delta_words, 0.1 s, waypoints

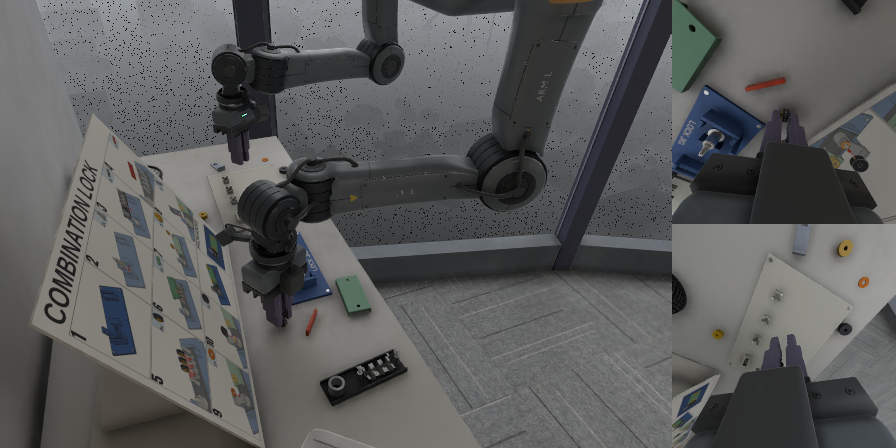R -212 505 931, 0 100 0, 50 0 87, 11. L -85 570 516, 0 100 0, -62 0 -79, 12. Base. Camera 595, 1 60 80, 100 -2 0

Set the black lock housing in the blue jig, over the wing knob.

R tipaway 0 L up 8 tipaway 0 B500500500
